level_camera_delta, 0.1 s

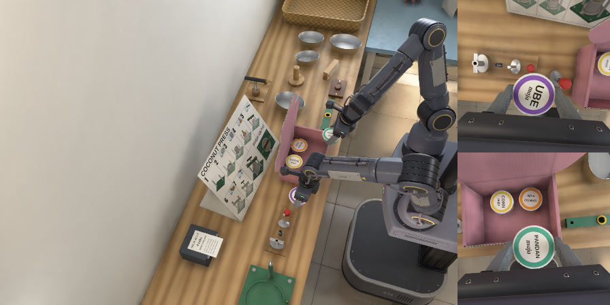R 283 1315 993, -35 93 13, 34 0 94, 71. L 124 1308 715, -19 98 7, 34 1 94, 70. Base. Camera 1464, -8 81 58, 99 10 0

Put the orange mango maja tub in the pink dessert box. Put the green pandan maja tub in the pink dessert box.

R463521497500500501490 L500499500500500500490 B500500500
